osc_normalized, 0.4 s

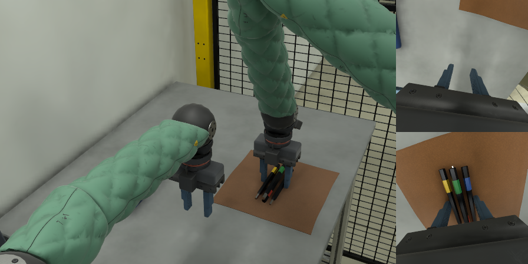R 530 -477 15, 0 0 -100, -100 8 0, 53. L 635 -219 98, 0 0 -100, -100 8 0, 40. Base. Camera 298 464 766, 37 -77 -53, -91 -41 -4

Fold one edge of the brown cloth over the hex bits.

[0.001, -0.002, 0.003, 0.003, 0.003, 0.000, 0.15, 0.000, 0.000, 0.000, 0.000, 0.000, 0.000, 0.28, 0.000, 0.000, 0.000]
